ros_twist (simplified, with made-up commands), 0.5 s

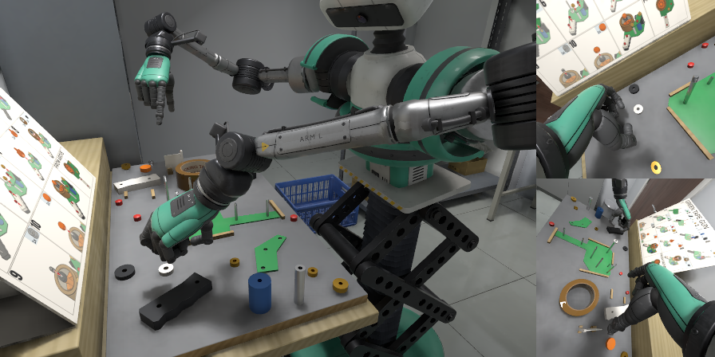R 516 -242 211, 1 0 -100, 37 93 0, 72, tips 15 -12 123, 16 106 124, 6 44 75, -10 40 66, -21 39 60. L 551 145 80, -4 -26 -96, -100 9 2, 19, tips 17 -23 106, 17 -70 108, 6 -44 75, -10 -40 67, -21 -39 60. Base. Camera 587 643 440, -33 -84 -43, -93 36 -1

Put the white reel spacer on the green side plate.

right_twist: {linear: {x: 0.000, y: 0.000, z: 0.000}, angular: {x: 0.00, y: 0.00, z: 0.00}}
right_gripper: {position: 0.072}
right_thumb: {thumb_x: 0.000, thumb_y: 0.000, thumb_z: 0.000}
right_index: {index_x: 0.000, index_y: 0.000, index_z: 0.000}
right_middle: {middle_x: 0.000, middle_y: 0.000, middle_z: 0.000}
right_ring: {ring_x: 0.000, ring_y: 0.000, ring_z: 0.000}
right_little: {little_x: 0.000, little_y: 0.000, little_z: 0.000}
left_twist: {linear: {x: 0.039, y: -0.053, z: -0.089}, angular: {x: -0.06, y: 0.00, z: -0.02}}
left_gripper: {position: 0.019}
left_thumb: {thumb_x: 0.000, thumb_y: 0.000, thumb_z: 0.000}
left_index: {index_x: 0.000, index_y: 0.000, index_z: 0.000}
left_middle: {middle_x: 0.000, middle_y: 0.000, middle_z: 0.000}
left_ring: {ring_x: 0.000, ring_y: 0.000, ring_z: 0.000}
left_little: {little_x: 0.000, little_y: 0.000, little_z: 0.000}
cmd_vel: {linear: {x: 0.000, y: 0.000}, angular: {z: 0.000}}
